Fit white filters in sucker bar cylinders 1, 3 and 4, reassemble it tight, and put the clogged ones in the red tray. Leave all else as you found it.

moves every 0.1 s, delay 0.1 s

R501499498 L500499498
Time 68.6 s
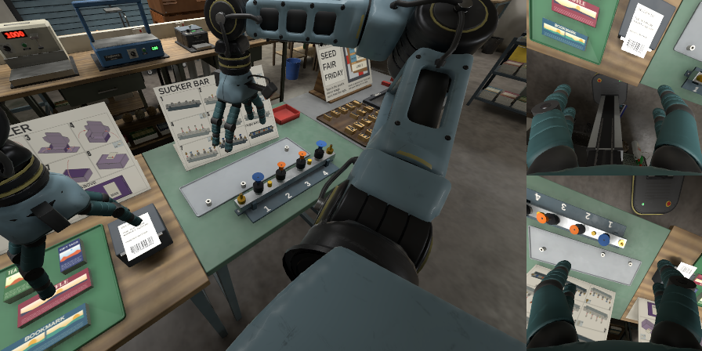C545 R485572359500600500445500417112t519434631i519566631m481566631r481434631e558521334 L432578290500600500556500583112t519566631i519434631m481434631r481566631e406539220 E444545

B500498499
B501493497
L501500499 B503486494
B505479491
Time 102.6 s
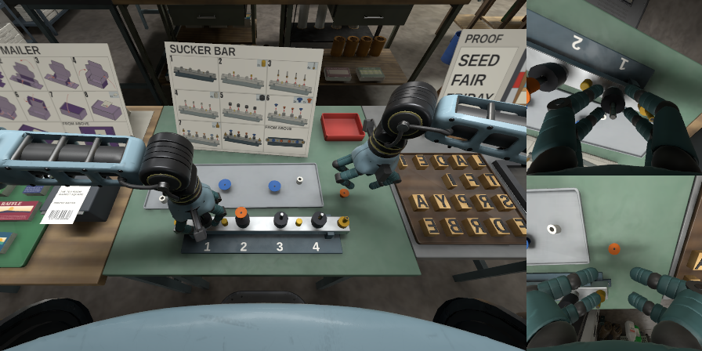C557 R556613318500600500600500500034t519475610i519525610m481525609r481475609e617547273 L464619297500600500408500460028t519522631i519478631m481478631r481522631e390552284 E500557

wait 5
Rt500498503i500502503m500502503r500498503
Rt500490512i500511512m500511512r500489512
Rt500477519i500525520m500525520r500475520
Rt500468518i500534519m500534519r500466519
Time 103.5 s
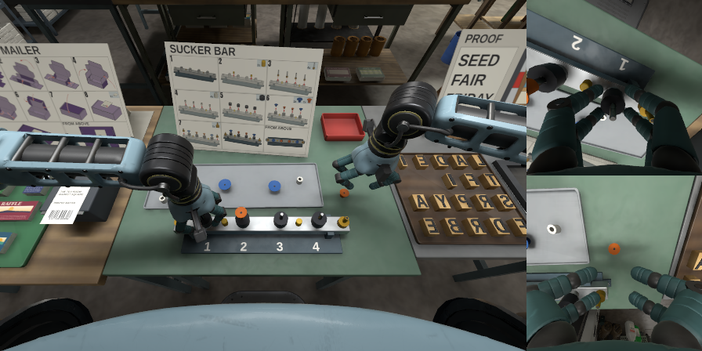C557 R556613318500600500600500500040t519472614i519528613m481528613r481472613e617547273 L464620297500600500408500460028t519522631i519478631m481478631r481522631e390552284 E500557

Rt500470510i500530511m500530511r500470511
Ri500517504m500517504r500483504
Rt500492500i500509500m500509500r500491500
hold
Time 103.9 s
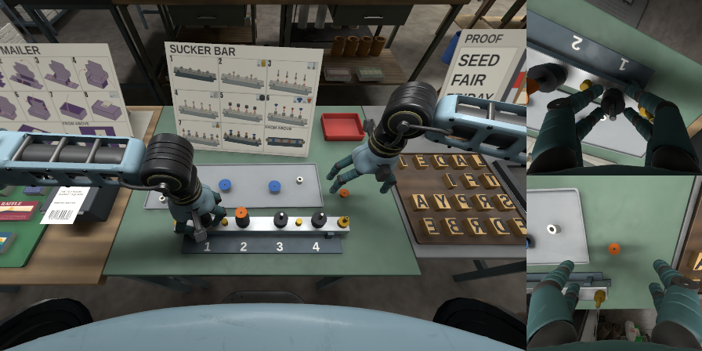C557 R556613318500600500600500500110t519436631i519562631m481562631r481438631e617547273 L464620297500600500408500460028t519522631i519478631m481478631r481522631e390552284 E500557

hold
R499493498500503500500t500512500i500489500m500488500r500512500
R499487498500507500500m500488500r500512500
R498481497500514500500t500511500i500489500m500489500r500511500
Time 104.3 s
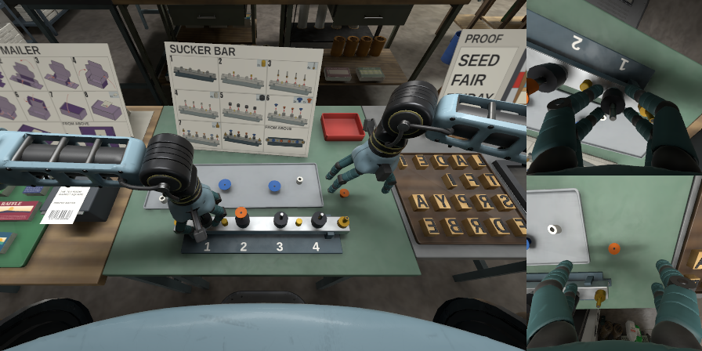C557 R555612318500600500600500498105t519440632i519561632m481560632r481440632e617547273 L464620297500600500408500460028t519522631i519478631m481478631r481522631e390552284 E500557

R497480496500521500500t500510499i500490499m500490499r500510499
R495485495500529500500t500511500i500490500m500489500r500511500
R493491494500535500500t500511500i500490500m500489500r500511500
R492497493500538500500t500512500i500489500m500489500r500511500
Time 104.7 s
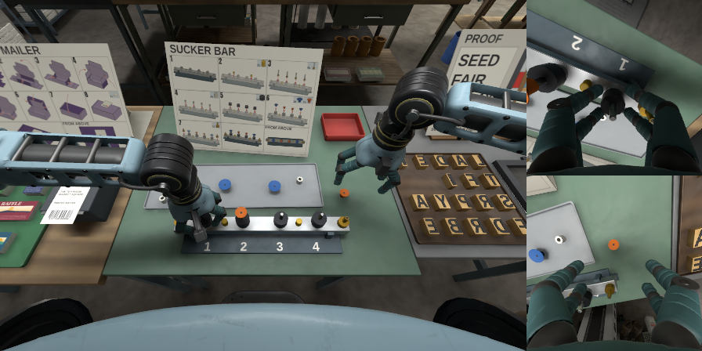C557 R554606317500600500596500473078t519454631i519548631m481547631r481453631e617545273 L464620297500600500408500460028t519522631i519478631m481478631r481522631e390552284 E500557

R490499491500540500500t500511500i500489500m500489500r500511500
R489499490500540500500t500511500i500489500m500489500r500511500
R488499489500540500500t500512500i500489500m500489500r500511500e497496505
R486500488500540500500t500512500i500488500m500488500r500512500
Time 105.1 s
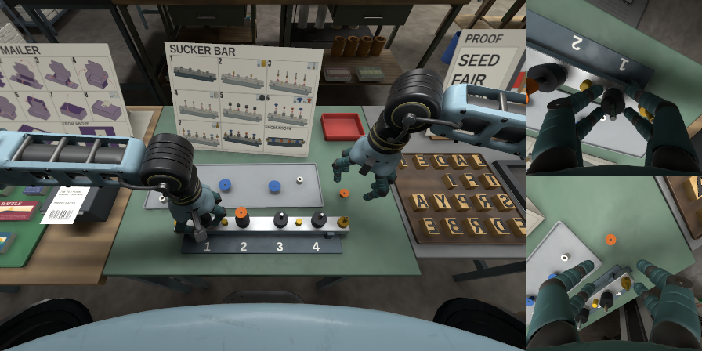C557 R551606314500600500570500428050t519469631i519535632m481534631r481466631e616545274 L464620297500600500408500460028t519522631i519478631m481478631r481522631e390552284 E500557

R485500487500540500500t500506500i500488500m500488500r500512500
R484500486499541500500t500505500i500494500m500494500r500506500
R484500485499540500500i500494500m500495500r500505500
R484499485500541500500t500506498i500494498m500494498r500506498
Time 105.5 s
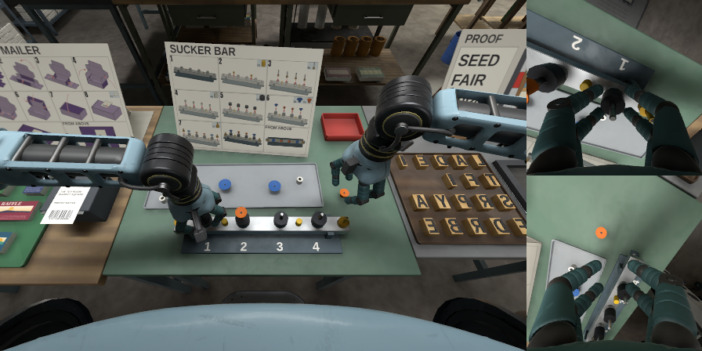C557 R546606310500600500529500404032t519477631i519525632m481524631r481476632e614544277 L464620297500600500408500460028t519522631i519478631m481478631r481522631e390552284 E500557

R483499485500540500500t500501500i500497500m500498500r500502500
R483499485500540500500i500499500e493496510
R484500485500540501500
R485500486500541501500t500499500r500499500
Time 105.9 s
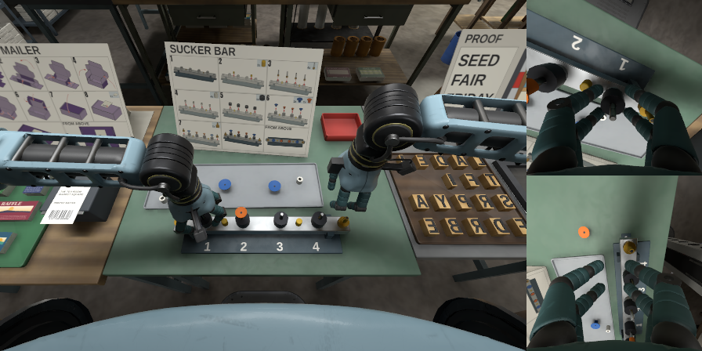C557 R541606305500600500489500401027t519479631i519522631m481522631r481478631e613544279 L464620297500600500408500460028t519522631i519478631m481478631r481522631e390552284 E500557

R486500487500541500500
R487500488500540500500 L500500499
R488499489500540500500
R489499490500540501500e493497507
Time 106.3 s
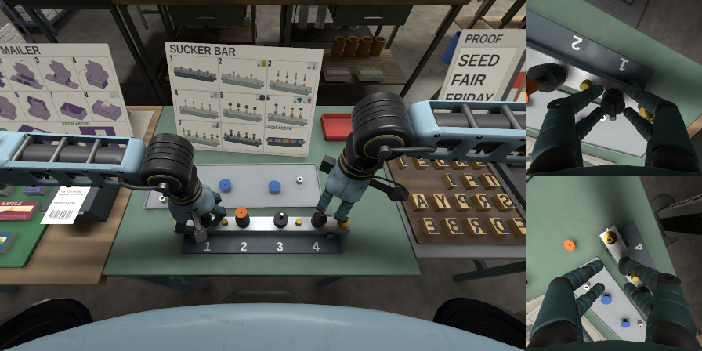C557 R536606301500600500445501417028t519478631i519522631m481522631r481478631e610544282 L464620297500600500408500460028t519522631i519478631m481478631r481522631e390552284 E500557

R491500491500540501500
R492502493500538500500
R494506494500535500500
R495515495500529500500
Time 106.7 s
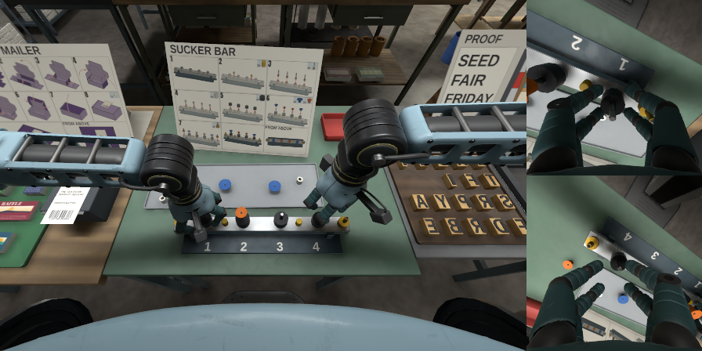C557 R533606299500600500414500450028t519478631i519522631m481522631r481478631e608543285 L464620297500600500408500460028t519522631i519478631m481478631r481522631e390552284 E500557

R497525496500522501500
R498530497500513501500
R500529498500507500500
R500523498
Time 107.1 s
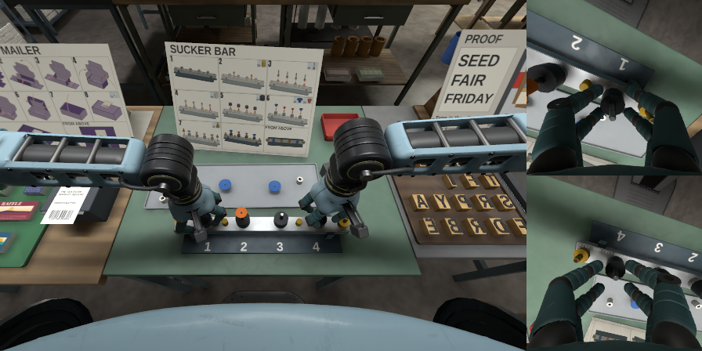C557 R532614298500600500404500472028t519478631i519522631m481522631r481478631e607546286 L464620297500600500408500460028t519522631i519478631m481478631r481522631e390552284 E500557

R500516499
hold
hold
hold
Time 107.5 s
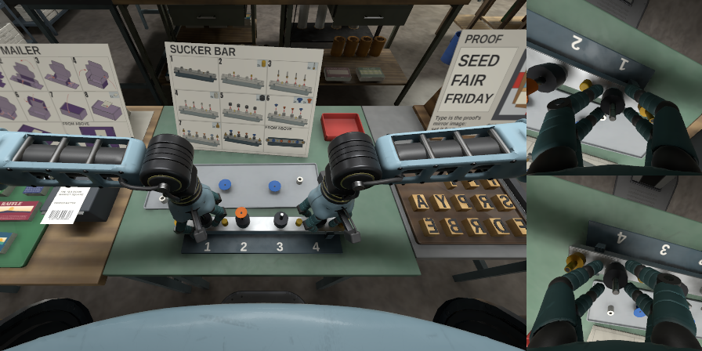C557 R532620298500600500404500474028t519478631i519522631m481522631r481478631e606549287 L464620297500600500408500460028t519522631i519478631m481478631r481522631e390552284 E500557

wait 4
R499500498500503500500t500505500i500494500m500494500r500505500 L501500500500505500500t500494500i500506500m500505500r500494500
R499500497500506500500e498496501 L501500500500510500500
R499500497500506500500t500505500i500494500m500494500r500505500 L501500500500510500500t500494500
Rt500505500i500494500m500495500r500505500 Lt500496500i500506500m500505500r500494500
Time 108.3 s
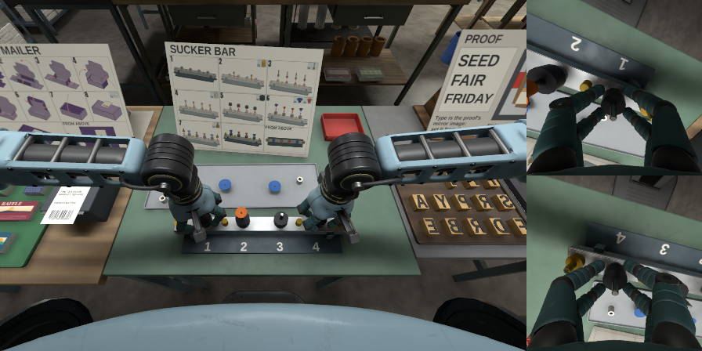C557 R532620298500600500403500477020t519482631i519518631m481518631r481481631e605549288 L464620297500600500406500466018t519517631i519482631m481482631r481518631e390552285 E500557

Rt500502500i500498500m500498500r500503500 Lt500499500i500502500m500501500r500498500
Rt500503499i500495498m500494498r500505498 Lt500495498i500507498m500506498r500493498
Rt500505498i500490496m500489495r500510496 Lt500492497i500512495m500512496r500488495
R500499499500496500500t500508496i500485493m500483492r500516493 L500499499500496500500t500489496i500516493m500516494r500484493
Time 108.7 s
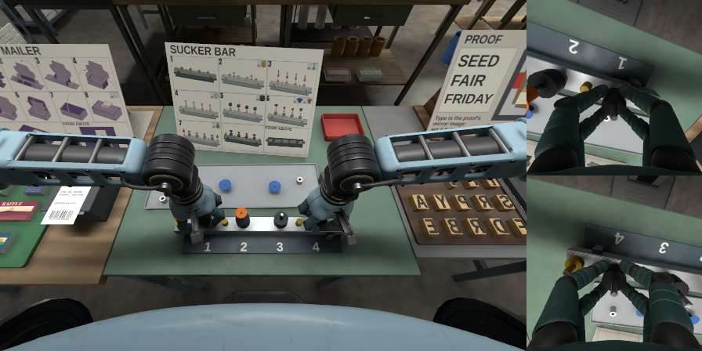C557 R532620297500600500402500479012t519486631i519513631m481515631r481484631e605549288 L464620297500600500405500470011t519513631i519486631m481485631r481514631e390552285 E500557

R500499499500476500500t500506497i500489495m500487494r500512495 L500499499500475500500t500492496m500514494
R500499498500452500500t500503498i500493496m500490496r500509496 L500499499501451500500t500491496i500514494r500486494
R501498498500434500500t500503499i500491496m500491496r500510496 L500499499501434500500t500493497i500512495m500512495r500489495
R501498498500426500500t499503499i500488495m500491497r500512496e500495500 L500498499501426500500i500511496r500490496
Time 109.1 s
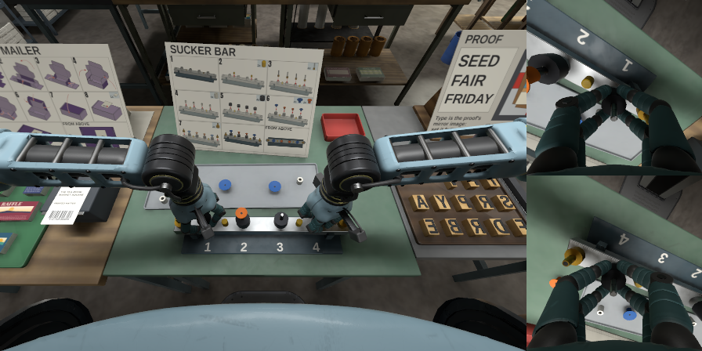C557 R531620297500600500414500449006t520489629i519512630m481510629r481487630e605549288 L464620297500600500420500440006t519511630i519489630m481488630r481511630e390553284 E500557

R501498498500423500500t499504499i500487494m500491496r500513495 L500498499500424500500t499493498
R501498498500422500500i500488495r500512495 L500498499500423500500m500511496r500489496e499504499
R501498499500422500500r500511495 L500499499500423500500
R501498499500423500500e500493500 L500499498501423500500t499495498i500509496m500508497r500491496
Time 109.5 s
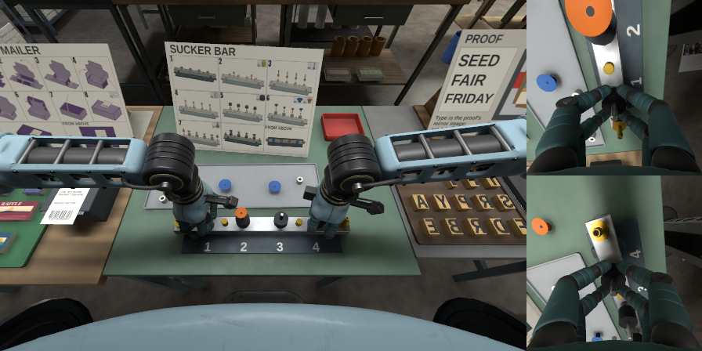C557 R531620297500600500485500401005t520489629i519510629m481510630r481488630e605547288 L464620297500600499495499400006t519510630i519488630m481488630r481512630e390555284 E500557

R500498499500423500500 L500499498501423500500t499497499i500507498m500506498r500493498
R500498499500423500500 L500499498501423500500t499498499i500504498m500504498r500496498e499503499
R500498499500423500500 L500499499500423500500t499499500i500503499m500502499r500497499
R500498499500424500500e498495501 L500499499500423500500t499500500i500502499m500501499r500498499
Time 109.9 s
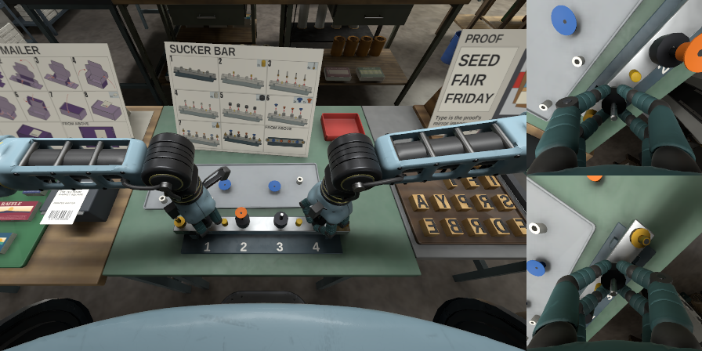C557 R532620297500600500575500434005t520489629i519510629m481510630r481488630e605545288 L464620297500600500582500442008t519511630i519487631m481487630r481512631e390556284 E500557

R499498499500424500500 L500499498500424500500
R499498498500424500500 L500499498501424500500
R499498498500423500500e499494501 L500499498501424500500i500503499m500503499
R499498498500423500500 L499499498501423500500t500498499i500505498m500505498r500496498
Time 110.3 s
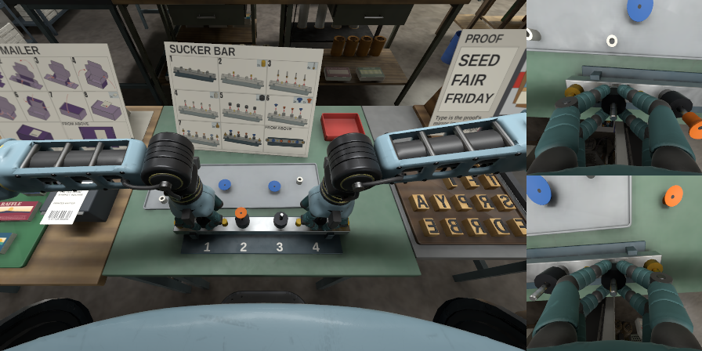C557 R532620297500600500599500517005t520489629i519511629m481511630r481488630e604544288 L464620297500600500596500527009t519512631i519487631m481486630r481512630e389559283 E500557

R499498498500423500500 L499499498500423500500t500497499i500506498
R499498498500423501500e499495500 L500499498500423500500r500495498e500503500
R500498497500423501500 L500499498500423500500t499496499i500507498m500506498r500494498
R500498497500424500500 L500499498500424500500r501493498
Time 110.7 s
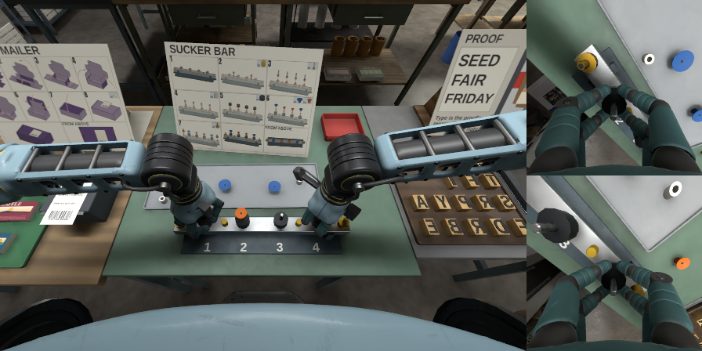C557 R532620297500600500558500582005t520489629i519511630m481511630r481488630e604543288 L464620297500600500549500587008t519511630i519488631m481487630r481513630e389560282 E500557

R500498497500424500500 L500499498500424500500i501507497
R500498497500424499500e496495502 L500499498500424500500t499497499i501506498m501505499r501495499
R500498497499423500500 L500499498500423500500t499498499i501504498m501503499r501496499
R500498497499423499500 L500499498500423500500t499499499i501502499m501501499r501498499
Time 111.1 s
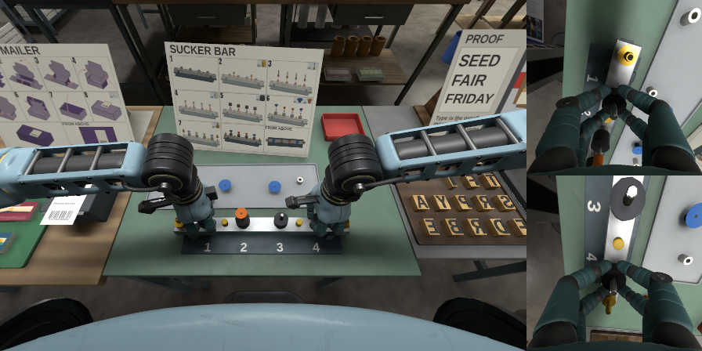C557 R532620297500600501473499596005t520489629i519511630m481511630r481488629e604542288 L464620297500600500463500593007t519511631i519488631m481488630r481513631e389562282 E500557

R500498497499423500500 L500499498500423500500i501501499m501501499r501498499e501506499
R500498497500427500500t499503499i501491496m501493497r501508497e497495501 L500499498500427500500t500499500m501500500r500499500
R500498497500448500500t500501500i500497499m500497499r500503499 L500499498500448500500t500499500i500501500
R501497497t500499500i500501500m500501500r500499500 L500498498500472500500t500501500i500499500m500499500r500501500
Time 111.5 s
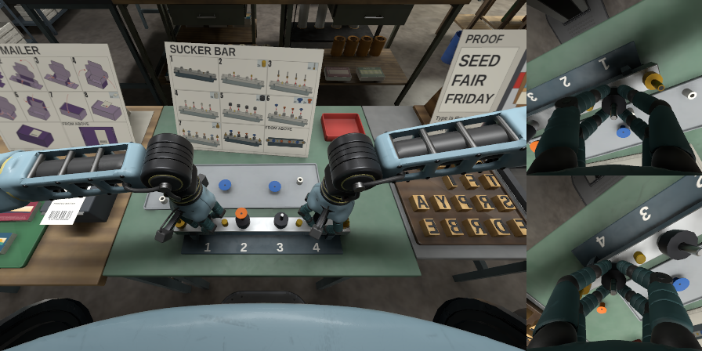C557 R531620297500600500409500542006t520489629i519511630m481511630r481488630e604540288 L464620297500600500405500532009t519512631i519487631m481486630r481513631e390564281 E500557

R501497497500490500500t500497500i500503500m500503500r500497500 Lt500503500i500497500m500497500r500503500
Rt500495500i500505500m500505500r500495500 Lt500506500i500495500m500495500r500505500
R500498498t499491501i500508500m500508500r500492500 Lt500510500i500492500m500492500r500509500
Rt499491501i500509500m500508500r500491500 Li500492500m500491500r500509500
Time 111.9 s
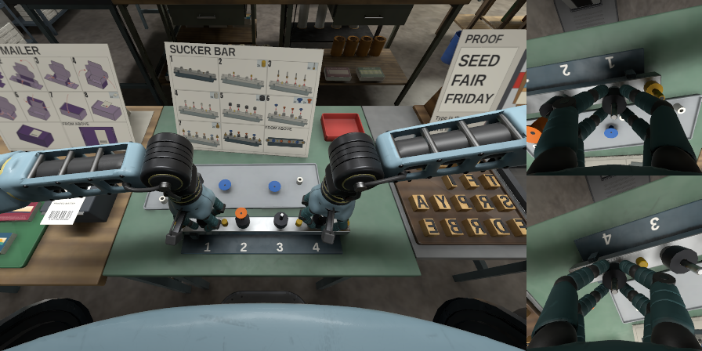C557 R532619297500600500404500527014t520485630i519515630m481516630r481484630e604539288 L464619297500600500401500517016t519516631i519484631m481483631r481517631e390565281 E500557

R500500499t499495501i500506501m500508500r500495501 Lt500504500i500495500m500496500r500505500
Ri500502501m500503501r500499501 Li500499500m500499500r500501500
Rm500500501
R500500499500504500500 L501499499500504500500
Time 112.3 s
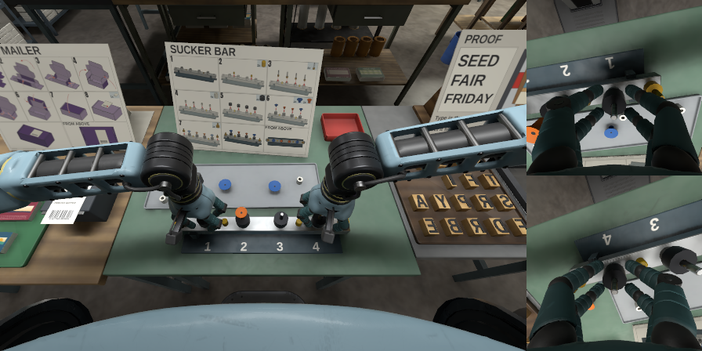C557 R532619297500600500404500527027t519479631i519522631m481523631r481478631e604539288 L464619297500600500402500517028t519522631i519478631m481477631r481523631e390565281 E500557

R500500499500525500500 L500499499500525500500r500499500
R500500499500549500500 L500500499500549500500
R500499499500567500500e500502500 L500500499500567500500e500493502
R500499499500574500500 L500500499500574500500
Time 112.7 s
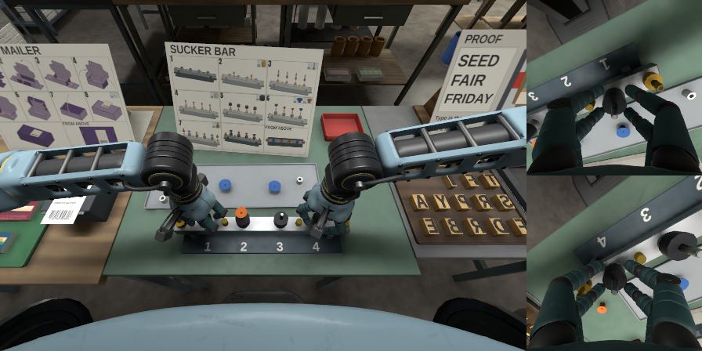C557 R532619297500600500425500566027t519479631i519521631m481522631r481479631e604540289 L464620297500600500419500558027t519522631i519479631m481478631r481522631e390564282 E500557

R500499499500576500500 L500499499500576500500
R500500499500577500500 L500500499500577500500
R500500499500577500500e500503500 L500500499500577500500
R500500499501577500500 L500500499500577500500
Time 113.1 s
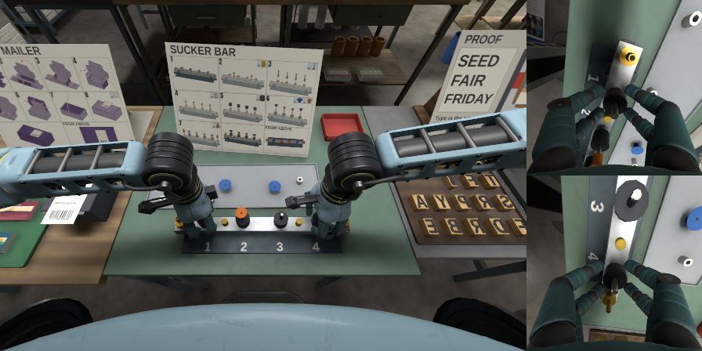C557 R531619297500600499493501600026t519479631i519521631m481522631r481479631e604541288 L464620297500600500483500599027t519522631i519479631m481478631r481522631e390562282 E500557

R500500499501577500500 L500499499500577500500e500490503
R500500499500577500500 L500499499500577500500
R501500499500577500500e502503499 L500499499500577500500
R501500499500577500500 L500500499500577500500
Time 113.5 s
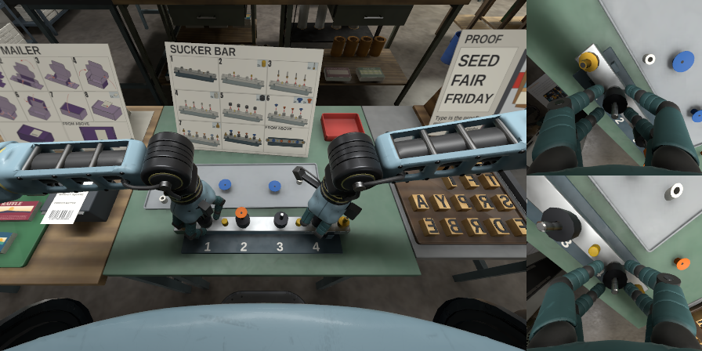C557 R532619297500600500581500559026t519479631i519521631m481522631r481479631e604543288 L464619297500600499574501567027t519522631i519479631m481478631r481522631e390559283 E500557

R500499499500577500500 L500500499500577500500
R500499498500577500500e499504500 L500500499500577499500
R500499499500577500500 L500499499500577500500
R500500498500577500500 L500499499500577500500
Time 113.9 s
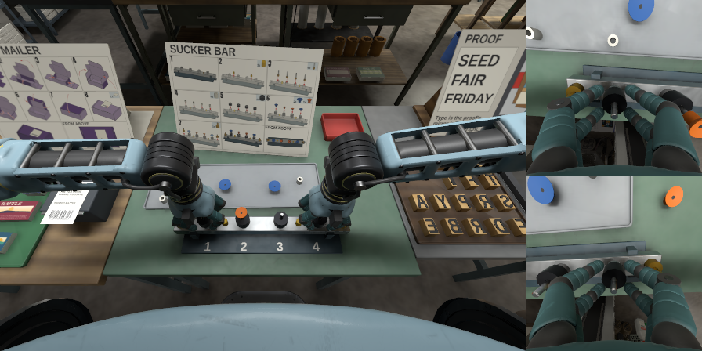C557 R532619297500600500599500485026t519479631i519521631m481522631r481479631e605544288 L464620297500600500600500495027t519522631i519479631m481478631r481522631e390558283 E500557

R500500499500577500500e500503500 L500499499500577500500
R500500499500577499500t500504500i500495500m500494500r500505500 L500500499500577500500t500496500i500504500m500505500r500495500
R500500499500577499500 L500500499500577500500m500509500e501491502
R500500499500577500500t500504500i500495500m500494500 L500500499500577500500t500496500i500504500m500504500r500495500
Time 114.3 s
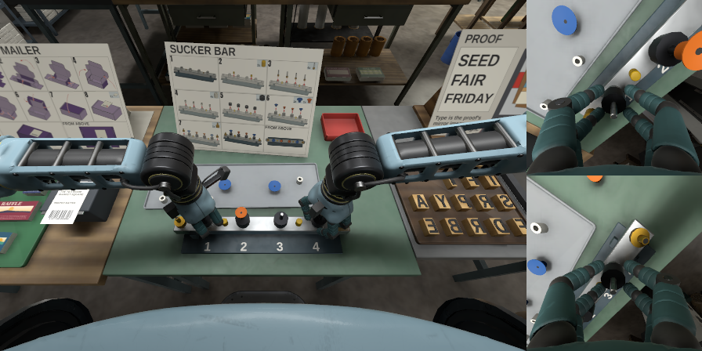C557 R532619297500600500549500413023t519481631i519520631m481520631r481481631e605545288 L464620297500600500558500419024t519520631i519480631m481480631r481520631e390556284 E500557

R500500499500577500500t500504500i500495500m500495500r500505500e500502500 L500499499499577500500t500496500i500504500m500504500r500495500
R500500499500577500500t500504500i500496500 L500499499499577500500t500496500i500504500m500503500r500496500
R500500499500577500500t500501500i500497499m500496499r500503499 L501500499500577500500t500496500i500504500
R500500499500569500500t500504498i500492497m500490496r500508497 L501500499500568500500t500499500i500504499m500503499r500496499
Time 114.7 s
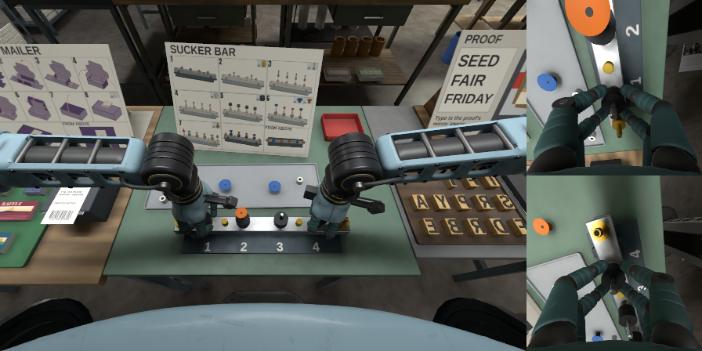C557 R532620297500600500463500407013t519485631i519514631m481515632r481485631e605546288 L464620297500600500472500404015t519515631i519484631m481485631r481515631e390554284 E500557

R501500498500527500500t500508496i500487494m500485493r500513494 L501500499500527500500t500496498i500509496m500509496r500491496
R501499498500479500500i500486494r500514494e500498500 L500499499500479500500t500493496i500515493m500515493r500485492
R501499498500443500500t500508497i500486494m500487494r500515494 L500499499500444500500t500495497i500512495m500511495r500488494
R501498498500428500500 L500498498500428500500t499495498i500511495m500512495r500488495
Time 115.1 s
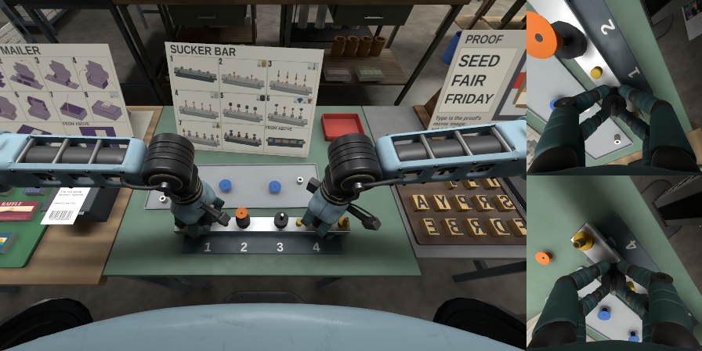C557 R532620297500600500442500418008t519488629i519511630m481511630r481487630e606548287 L464620297500600500452500412010t519513629i519487630m481487630r481512630e390554284 E500557

R501498498500423500500e498494501 L500498498500424500500i500512495m500512495r500488495e500504499
R501498499500422500500m500488495 L500498498500423500500t499494498
R500498499500422500500 L500498498501423500500t500494498i500511495
R500498499501423500500e498495501 L500498498501423500500
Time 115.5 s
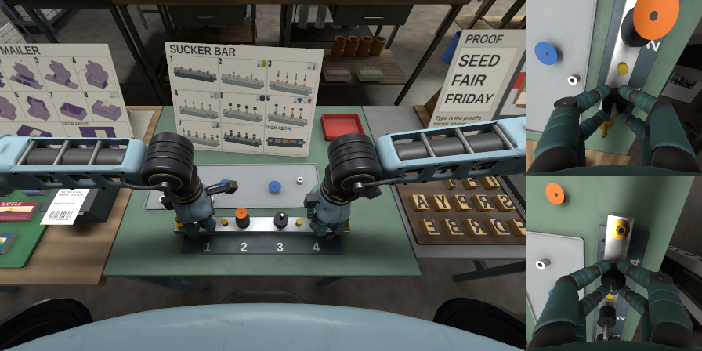C557 R532620297500600499526499403007t519488629i519511630m481510630r481488630e605546287 L464620297500600499536499407010t519513629i519487630m481488630r481512630e390556283 E500557

R500498499501423500500 L500498498500423500500e500504499
R500498499500423500500 L500498499500423500500
R500498499500423500500 L500498499500423500500
R500498498500423500500e500495500 L500498499500423500500
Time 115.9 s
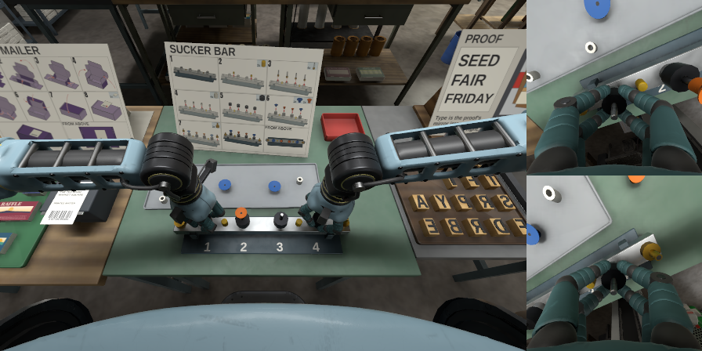C557 R532620297500600500592500460007t519488629i519511630m481510630r481488630e605544288 L464620297500600499595500470009t519513629i519487630m481488630r481512630e389557283 E500557

R500498498500423500500 L500498498501423500500e499503499
R499498498500422500500 L500498498500423500500
R499498498500422500500 L500498498500423500500
R499498498500423501500e499496500 L500498499500423500500
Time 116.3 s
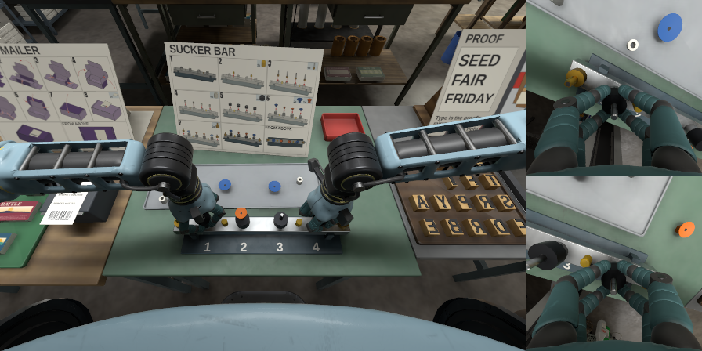C557 R532619297500600500588500547007t519488629i519511630m481510630r481488630e604543288 L464620297501600500583500556009t519513629i519487630m481488630r481512630e389559282 E500557

R499499498500423500500 L500498498500423500500
R500499498500423500500 L500498498500423501500
R500498498500423500500 L500499498500422500500e501504500
R500498497499423500500e499495500 L500498499500423500500
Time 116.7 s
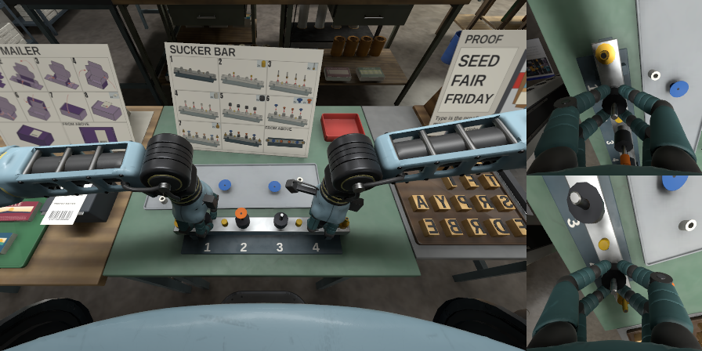C557 R532620297500600500507500600007t519488629i519511630m481510630r481489630e604542288 L464620297500600500497500600009t519513629i519487630m481488630r481512630e389562282 E500557

R500498497499423500500 L500498498500423500500
R500499497500423500500t499504499i500490496m500491497r500510496 L500498498500423500500t500496498i500508497m500509496r500490496
R500499497500423500500t500501500i500496499m500497499r500503499e497496501 L500498498500423500500t500499499i500503499m500503499r500497499
R500498497500427500500t500499500i500501500m500501500r500499500 L500498498500427500500t500501500i500499500m500499500r500501500
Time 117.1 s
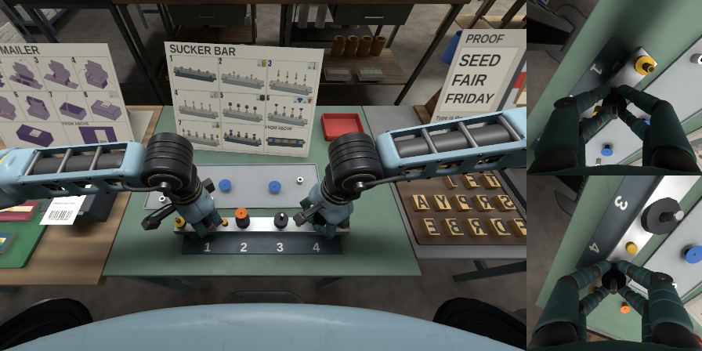C557 R532619297500600500434500575007t519488629i519512630m481511630r481488630e604540288 L465619297500600500427500568010t519513629i519487630m481488630r481512630e390563281 E500557

R500499498500448500500t500497500i500503500m500503500r500497500 L500499498500447500500t500503500i500497500m500497500r500503500
R500499498500472500500t500495500i500504500m500504500r500495500 Lt500504500i500495500m500496500r500504500
Rt499491501i500508500m500509500r500492500
R500500498500497499500t499490501i500508500m500510500r500491500 Lm500498500r500503500
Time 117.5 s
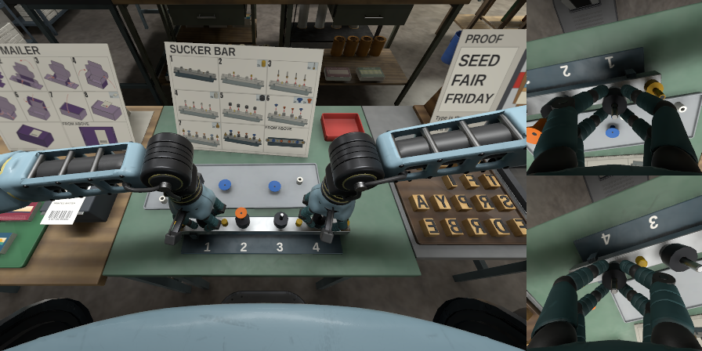C557 R532619297499600500404499529015t520484630i519516631m481514631r481484630e604539288 L464619297500600500402500518017t519517629i519484630m481484630r481516630e390565281 E500557

R500500498t499495501i500506500m500510500r500495500
Ri500502500m500504500
Rm500500501
R500499499500514500500t500501500m500498500 L500499499500513500500t500501501i500499500m500499500r500502500
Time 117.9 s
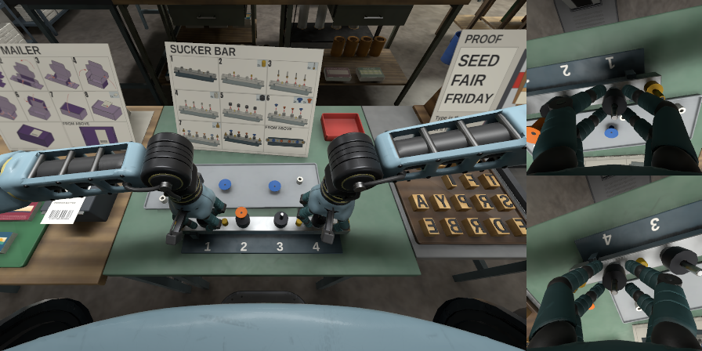C557 R532619297500600500404500527028t518478631i519522631m481524631r481478630e603539289 L464619297500600500402500517020t519518629i519482630m481483630r481518630e390565282 E500557

R500499499500538500500 L500499499500537500500t500502501i500498500m500497500
R500499499500559500500r500500501e501502500 L500499499500559500500t499503501i500497501m500497501r500502500e500492502
R500500499500571500500 L500500499500571500500m500497501
R500500499500575501500 L500500499500575500500r500502501
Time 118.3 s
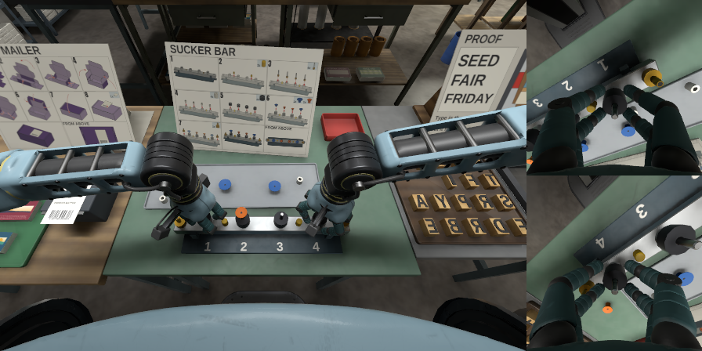C557 R532619297501600500425500566027t518478631i519522631m481522631r481478631e603540289 L464619297500600500418500558024t519520630i519480630m481480630r481520631e390564282 E500557

R500500499500577501500e503502498 L500500499500577500500
R501500499501577500500 L500499499500577500500
R500499499501577500500 L500499499500577500500
R500499499500577500500 L500499499500577500500e499492502
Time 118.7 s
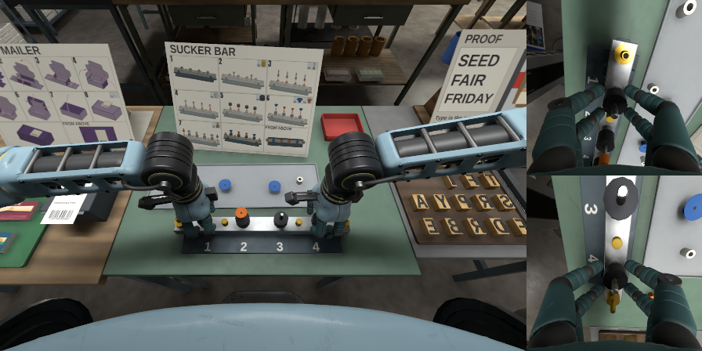C557 R532619297500600500504500600027t518478631i519522631m481522631r481478631e604541288 L464619297500600500494500600026t518521631i519479631m481479631r481522631e389562282 E500557

R500499499500577500500 L500499499500577500500
R500500499500577500500e501501500 L500499499501577500500
R500500499500577500500 L500500499500577500500
R500500499500577500500 L500500499500577500500
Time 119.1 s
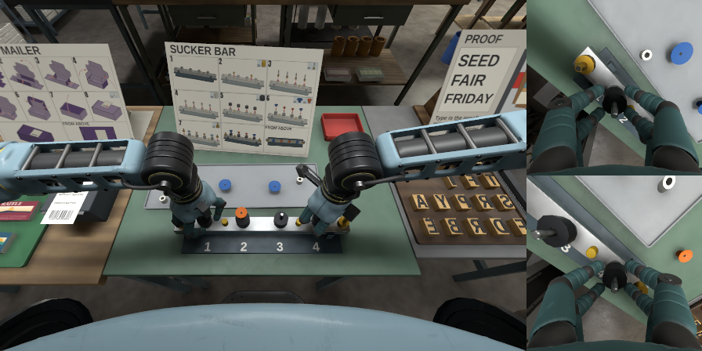C557 R532619297500600500581500559027t518478631i519522631m481522631r481478631e604542288 L464619297500600500574500567026t518521631i519479631m481479631r481522631e390560283 E500557

R500499499500577500500 L500500499500577500500
R500500499500577500500e500503500 L500499499500577500500e500492502
R500500499501577499500 L500499499500577500500
R500500499500577499500 L500499499500577500500
